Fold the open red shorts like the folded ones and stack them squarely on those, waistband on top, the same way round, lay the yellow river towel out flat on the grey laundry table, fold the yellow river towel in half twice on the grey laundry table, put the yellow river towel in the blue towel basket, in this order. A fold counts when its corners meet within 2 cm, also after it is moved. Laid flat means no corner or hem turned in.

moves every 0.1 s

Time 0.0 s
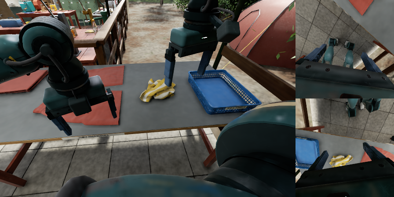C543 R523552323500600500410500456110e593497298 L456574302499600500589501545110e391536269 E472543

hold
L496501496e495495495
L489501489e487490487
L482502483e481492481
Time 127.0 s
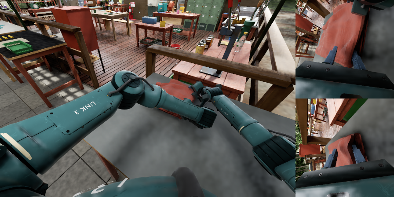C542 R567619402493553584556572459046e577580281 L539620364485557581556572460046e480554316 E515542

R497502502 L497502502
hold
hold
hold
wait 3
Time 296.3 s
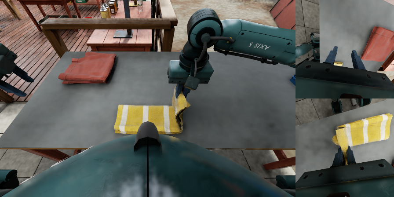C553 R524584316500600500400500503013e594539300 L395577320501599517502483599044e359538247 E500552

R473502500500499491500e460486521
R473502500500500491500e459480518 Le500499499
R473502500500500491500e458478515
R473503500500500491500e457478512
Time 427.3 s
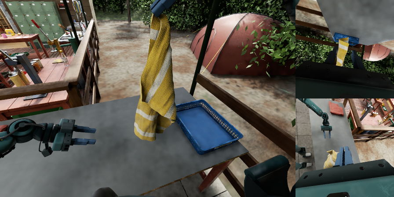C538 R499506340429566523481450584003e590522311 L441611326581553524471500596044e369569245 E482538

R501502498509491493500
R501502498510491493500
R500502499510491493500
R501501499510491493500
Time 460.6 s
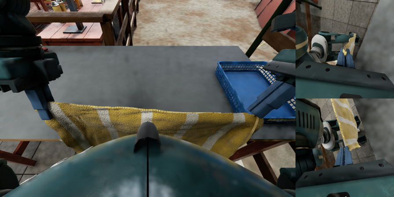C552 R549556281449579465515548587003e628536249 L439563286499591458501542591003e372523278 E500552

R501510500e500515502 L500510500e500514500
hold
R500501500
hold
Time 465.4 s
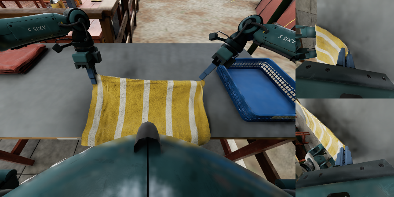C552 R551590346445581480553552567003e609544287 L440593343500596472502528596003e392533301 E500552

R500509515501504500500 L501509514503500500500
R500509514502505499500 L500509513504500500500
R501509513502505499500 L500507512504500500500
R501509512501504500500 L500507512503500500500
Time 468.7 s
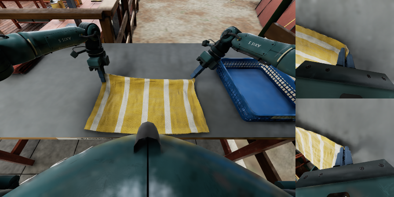C552 R552607367453588493578545543003e596548298 L440609362500598481502519598003e404541308 E500552

R501507506498505497500 L500506506499500499500
R500506506498505497500 L500506506
R501506506498505497500 L500506505
R501506505498504497500 L500505505
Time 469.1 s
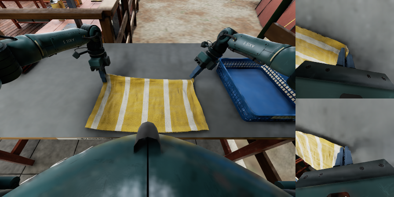C552 R553609370456590493583543536003e593548300 L440612364500598480502520598003e407543309 E500552

R500505504498503497500 L500505504
R500505504498503498500 L500505504
R500503504499503498500 L500504503
R501502502
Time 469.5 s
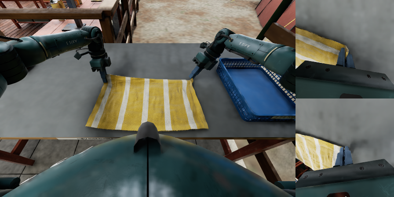C552 R553611371459591493586541531003e590549302 L440613366500598480502520598003e409544310 E500552

L500500500500500500500
hold
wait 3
R500501500500501499532
R500502499 L500501500
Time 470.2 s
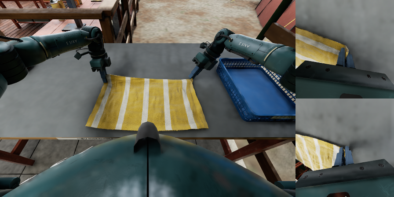C552 R553612371459591493586541531006e590549302 L440613365500598480502520598003e409545310 E500552

R500502499499502498500 L500502499499500501500
R501502499499502497500
R500501499500502497500 L499502499
R500501499500503497500 L499502498
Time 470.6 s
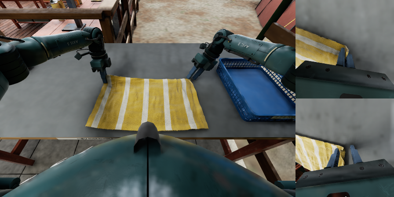C552 R553612371462592494588538528035e590548302 L440614365499598479502521598003e409545310 E500552

R501502499499503497500 L499502498
R501502499499503498500 L499502499
R501502499500502498500 L499502499
R501501499500502498500
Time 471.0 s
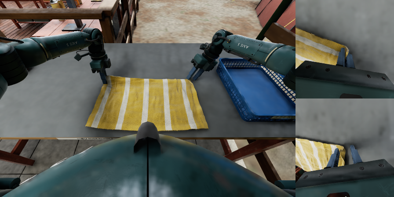C552 R553613370465594495591535524035e591548302 L440615364500598479502521598003e409545310 E500552

L499501499
hold
hold
hold
R509500500500500499511
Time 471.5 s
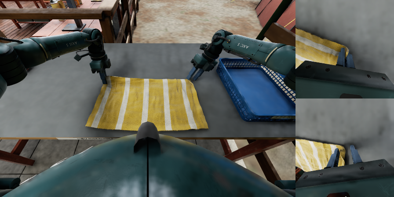C552 R553613370466594495591534523035e591548302 L440615364499598479502521598003e408545310 E500552

R519500501500500497500
R524500502501500496500
R522499501501499496500
R518499500501498496500
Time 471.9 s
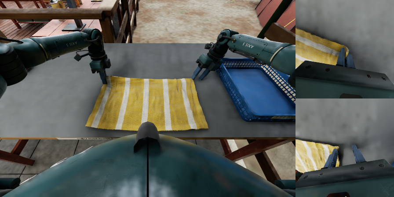C552 R562613370470595495592530524046e593547301 L440615364499598479502521598003e408545310 E500552

R512498500501497497500
R506497500502494497500
R503495499503492497500
R502492499504490497500
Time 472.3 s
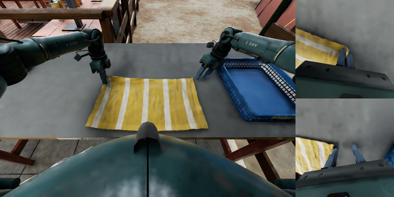C552 R565612370475597496592525532046e594545300 L440615364499598479502521598003e408545310 E500552

R502490499504489497500
R502489500504489497500
R501489500504489497500
R500490500504488497500
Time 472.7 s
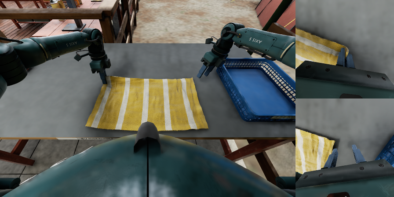C552 R566608370480598498587519546046e596543299 L440615364499598479502521598003e408545310 E500552

R500492500504487497500
R500494500503487498500
R499496499501487498500
R498497499501486498500
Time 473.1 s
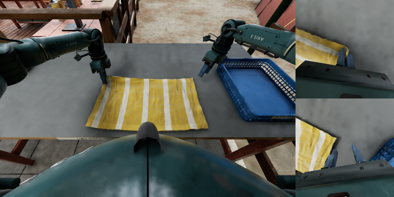C552 R566605370484599499576513564046e596541299 L440615364499598479502521598003e408545310 E500552

R498497500501486498500
R498497500501486498500
R497497499501486497500
R497498499501486497500
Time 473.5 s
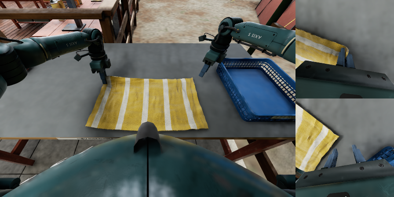C552 R565604369487599498563510577046e595540300 L440615364499598479502521598003e408545310 E500552

R497498499501486498500
R496498499501486498500
R495498499501487498500
R495498499501487498500
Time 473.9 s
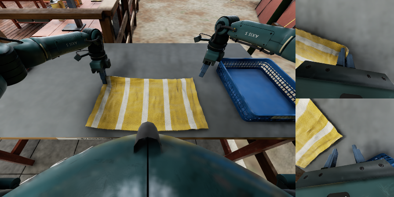C552 R564602369492600498544506589046e594539300 L440615364499598479502521598003e408545310 E500552

R495499498501487498500
R495499498501488498500
R495499499501489498500
R495499499501489498500
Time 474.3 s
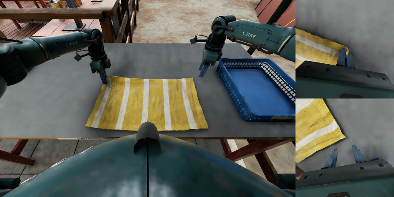C552 R561602368495600498528503596046e594539301 L440615364499598479502521598003e408545310 E500552

R495499499501489498500
R495499499501490499500
R495499499500491499500
R495500499500492499500
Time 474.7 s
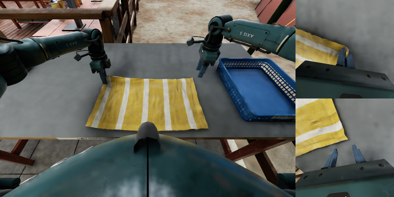C552 R559602368498600499513501599046e593538301 L440615364499598479502521598003e408545310 E500552

R495500499501492499500
R496500499501493499500
R497500499501494499500
hold
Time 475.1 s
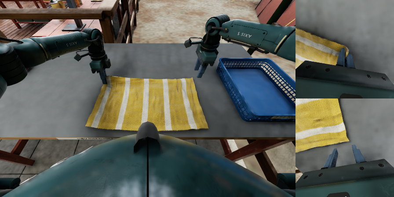C552 R557602367500600500503500600046e593538301 L440615364499598479502521598003e408545310 E500552

hold
hold
R499503500499500500500e497497501
R498507500
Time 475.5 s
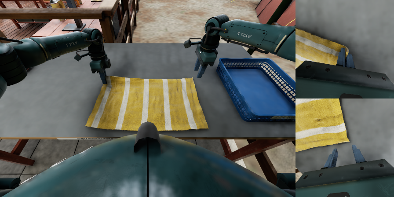C552 R557602367500600500502500600046e592538302 L440615364499598479502521598003e408545310 E500552

R497510501
R496512501499500500500
R496513500
R496513500499500500500
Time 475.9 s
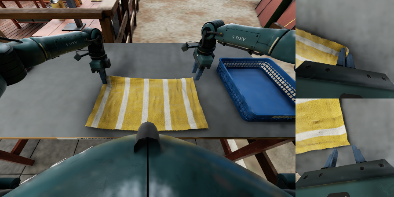C552 R556606368500600498502502600046e590539303 L440614364499598479502521598003e408545310 E500552

R497513500499500500500
R496513500498500500500
R497511500
R498509500
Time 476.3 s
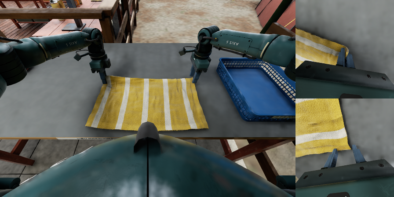C552 R554612368500600496502504600046e588542304 L440614364499598479502521598003e408545310 E500552

hold
hold
hold
R499500500
R500501500
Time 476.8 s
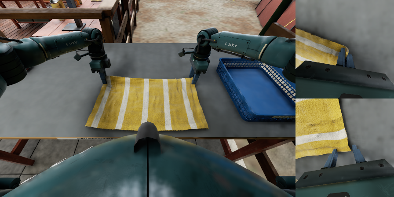C552 R554613368500600496502504600046e588543304 L440614364499598479502521598003e408545310 E500552

R500503500
R500504500
R500504500
R500503500
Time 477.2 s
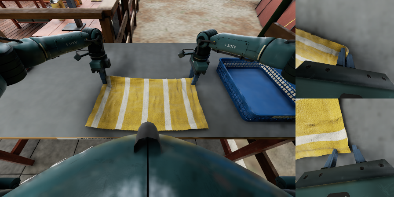C552 R554614368500600496502504600046e587543304 L440614364499598479502521598003e408545310 E500552

R500504500
R500504500
R500504500
R500504500
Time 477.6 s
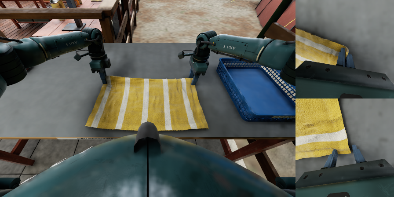C552 R554616368500600496502504600046e587544304 L440614364499598479502521598003e408545310 E500552

R500504500
R500500500
hold
L500500500
hold
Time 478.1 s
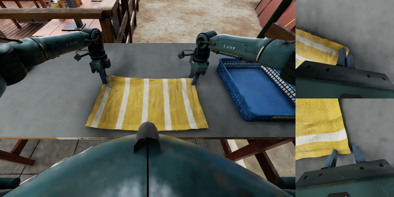C552 R554616368500600496502504600046e587544304 L440614364499598479502521598003e408545310 E500552

hold
hold
R500501499
R500502497
R500502496
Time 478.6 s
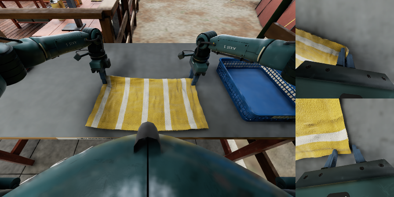C552 R554616367500600496502504600046e588544304 L440614364499598479502521598003e408545310 E500552

R500503495
R500503496
hold
hold
R501503499500500499489
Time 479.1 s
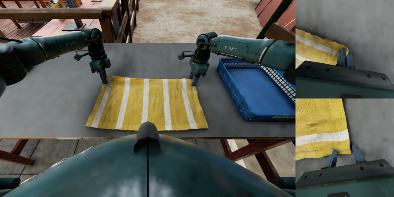C552 R554616366500600496502504600045e589544304 L440614364500598479502521598003e408545310 E500552

R501503498
R500503497
R501503497500500500500
R501503497
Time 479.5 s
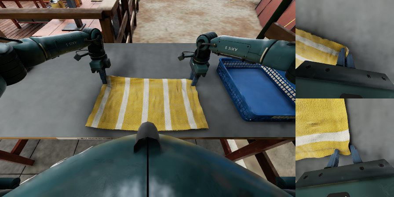C552 R554616365500600496502504600034e589544303 L440614364499598479502521598003e408545310 E500552

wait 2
R500503499
hold
R500503499500500500490
R501503498
R501503497
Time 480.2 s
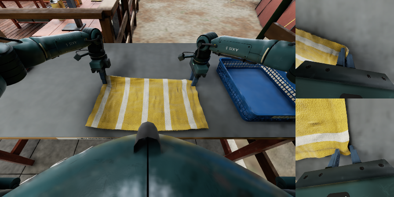C552 R554616364500600496502504600031e590544303 L440614364499598479502521598003e408545310 E500552

R501504498
R501504498
hold
R501504498
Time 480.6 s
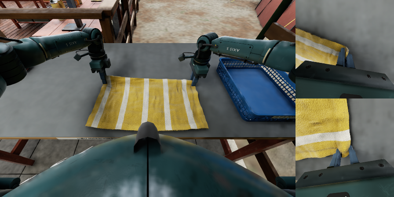C552 R554616363500600496502504600024e591544303 L440614364499598479502521598003e408545310 E500552

hold
hold
R501504499500500500490
hold
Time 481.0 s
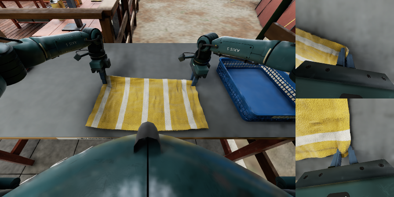C552 R554616363500600496502504600020e591543302 L440614364499598479502521598003e408545310 E500552

R501504499
R501504499500500499497
hold
hold
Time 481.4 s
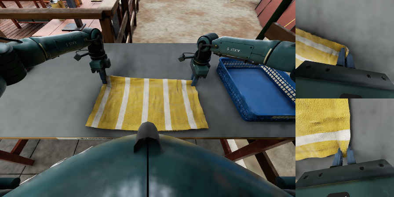C552 R554616363500600496502504600014e591543302 L440614364499598479502521598003e408545310 E500552

R500504499500500500493
R500504499500500500493
R501504501
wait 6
R501503500
hold
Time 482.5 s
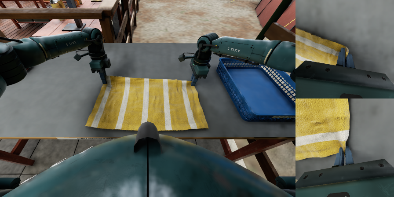C552 R554616362500600496502504600006e592543302 L440614364499598479502521598003e408545310 E500552

R501504500
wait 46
R501502500 L500498501501500500500
R501499500501500499500 L500496500
R501496500 L500493500502500500500
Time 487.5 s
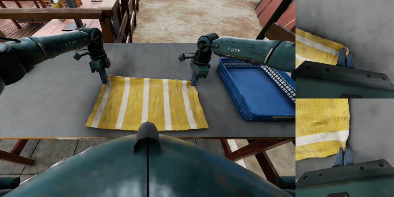C552 R554615362500600497502503600006e592543302 L440613364499598480502520598003e407544310 E500552

R500494500502500500500 L500492499502500500500
R500491499502500500500 L500491499502500500500
R500490499502500500500 L500491498503500500500
R500489498502500500500 L500490498503500500500
